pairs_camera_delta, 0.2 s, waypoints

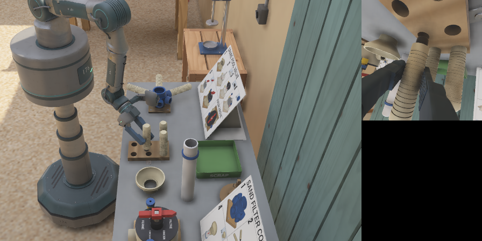R -131 71 1575, 65 75 -9, 64 -48 60, 32. Base. Camera 1192, 3 -76 -65

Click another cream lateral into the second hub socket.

position x=-17 y=-32 z=+7 rotation rx=+4.6 ry=-5.0 rz=+5.3 grip=-32 | base forward=+0 left=+0 turn_left=+0.0
